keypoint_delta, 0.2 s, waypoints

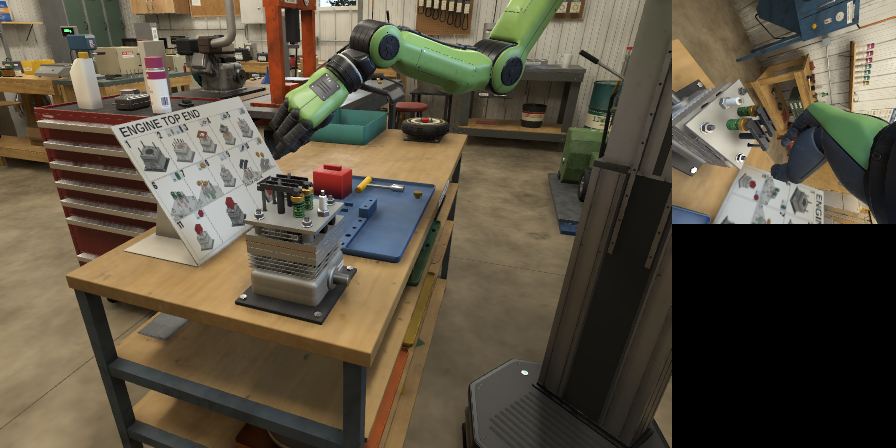R -83 178 693, -57 77 28, -44 0 -90, 20, tips 15 23 124, 16 71 126, 6 44 74, -10 40 66. Base. Camera 1240, 0 42 91, 100 1 0

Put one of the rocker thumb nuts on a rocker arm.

R505534542505498507501498509t500500500i500500500m500500500r500500500 B500500500
